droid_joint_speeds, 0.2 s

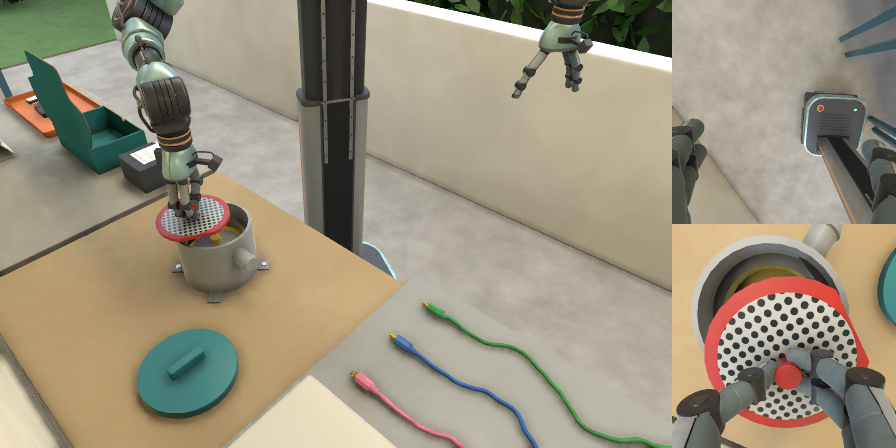R joints -14 46 102 45 -85 35, 361 -443 174, 0 0 -100, 90 -44 0, 6, tips 0 -12 145, 12 11 146, -12 11 146. L joints -23 79 130 -113 80 -50, 329 376 308, 0 0 -100, 0 -100 0, 126, tips 0 75 145, 12 -74 147, -12 -74 147. Torso joints 932. Base. Camera 1176 -390 752, -74 23 -63, 30 95 -1

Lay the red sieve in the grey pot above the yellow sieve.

[0.07, -0.43, 0.10, -0.41, -0.23, -0.42, 1.00, 0.000, 0.000, 0.000, 0.000, 0.000, 0.000, 0.000, 0.000, 0.000, 0.02, -0.04, 0.00, -0.02, 0.04, -0.01, 0.00, 0.000, 0.000, 0.000, 0.000, 0.000, 0.000, 0.000, 0.000, 0.000, 0.000, 0.000, 0.000, 0.00]
